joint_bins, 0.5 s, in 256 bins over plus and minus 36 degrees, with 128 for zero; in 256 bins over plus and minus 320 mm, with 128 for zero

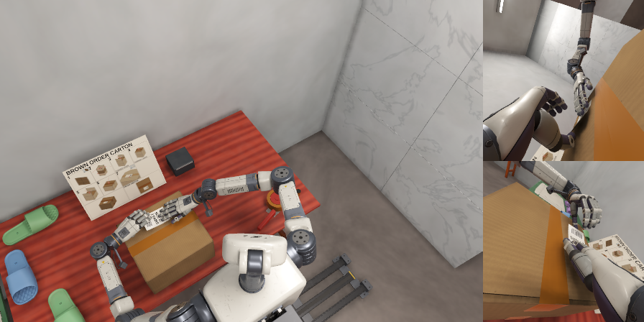R joints 71 29 -93 88 88 -33 -19, 555 24 165, 5 15 -99, 31 94 16, 30, tips 55 104 75, 27 143 97, 4 154 101, -17 145 98, -40 123 85. L joints 28 32 -16 71 -55 74 72, 593 183 232, 41 -73 -56, 15 65 -74, 48, tips 15 -11 123, 21 -74 125, 4 -75 126, -12 -73 121, -28 -76 109. Torso joints 791. Base. Camera -190 215 1724, 46 -31 -83, -54 -84 2

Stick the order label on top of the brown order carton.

128 128 128 128 128 128 128 71 128 128 128 128 129 127 128 128 128 128 128 128 128 128 128 130 134 138 114 131 146 124 106 128 127 128 128 128 128 128 128 128 128 128 128 128 128 128 128 128 128 128
